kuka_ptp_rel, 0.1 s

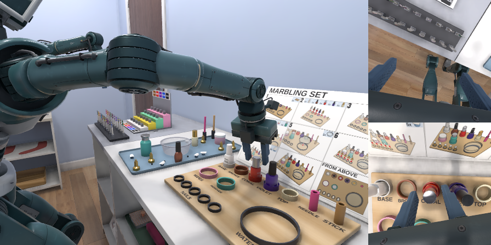R joints 107 71 -121 70 -77 61 -8, 519 -553 83, 30 2 -95, 6 -100 0, 41. L joints 123 53 -101 112 -66 98 -122, 393 223 263, 0 0 -100, 0 -100 0, 110. Torso joints 342. Base. Camera -37 -863 335, 65 72 -23, 74 -67 -1

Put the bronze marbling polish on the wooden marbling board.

R: PTP_REL {A1 2.52, A2 0.76, A3 0.64, A4 2.66, A5 -1.86, A6 2.66, A7 2.90}
